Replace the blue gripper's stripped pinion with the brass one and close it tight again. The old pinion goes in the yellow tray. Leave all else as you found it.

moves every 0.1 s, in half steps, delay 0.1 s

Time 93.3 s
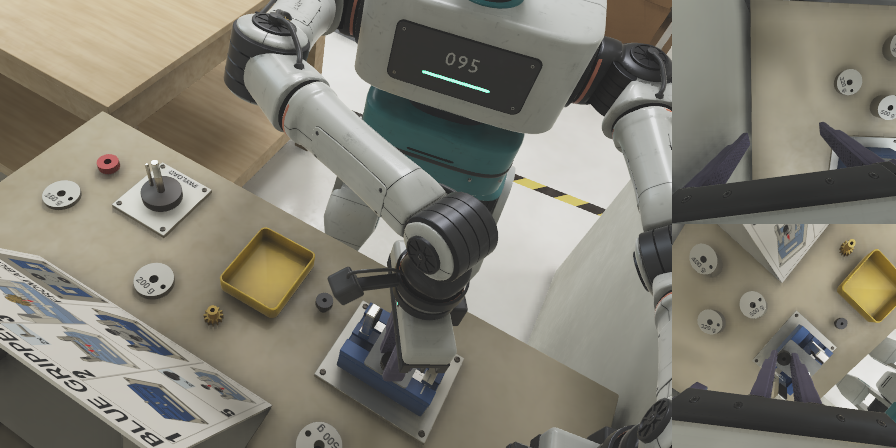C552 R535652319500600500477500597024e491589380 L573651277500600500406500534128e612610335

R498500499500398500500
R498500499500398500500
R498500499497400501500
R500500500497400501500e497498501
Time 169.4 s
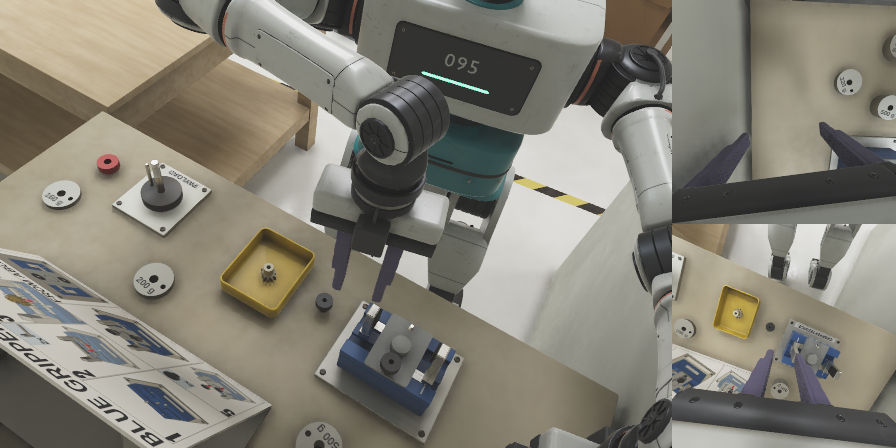C552 R522638339500600499599500490039e470576394 L573651277500600500406500534128e612611335

R475524539503400499500
R477530534503402499500
R481536529500402500500
R486544522500416500500
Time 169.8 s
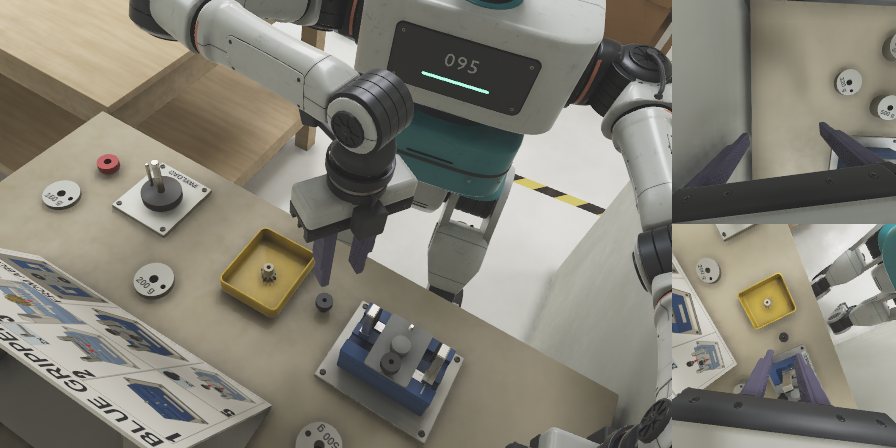C552 R517644347500600500579500561039e461583397 L573651277500600500406500534128e612611335

R492548514500440500500
R495552507502464501500e488522502
R497558501502484501500
R500552500
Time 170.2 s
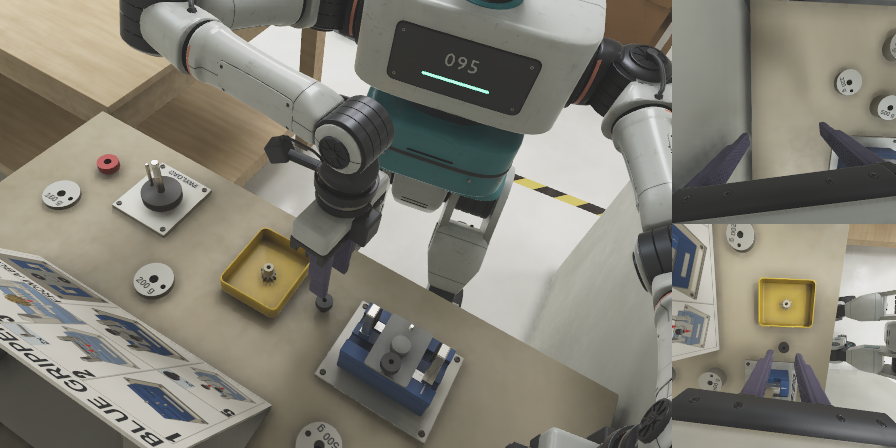C552 R515658349500600501556500583039e458589397 L573651277500600500406500534128e612610335

R502534501
R500516500
R500506500
hold
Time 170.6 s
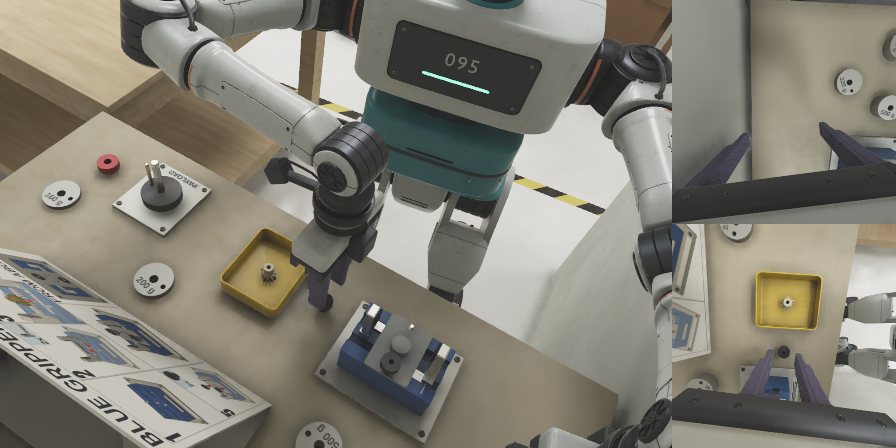C552 R515661349500600501557500582039e458591397 L573651277500600500406500534128e612611335

hold
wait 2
R500510500
R500522500498500499500
R500528500
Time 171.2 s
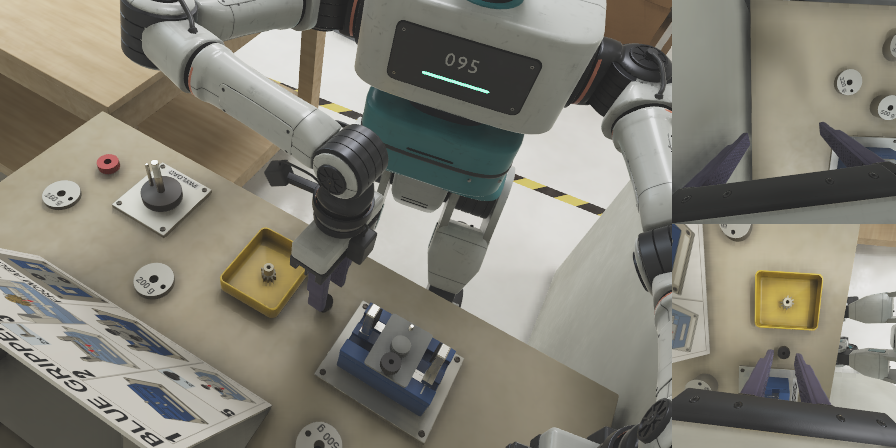C552 R515663349500600500557500582039e458593397 L573651277500600500406500534128e612611335

R500528500
R498524499
R498518499
R500510500
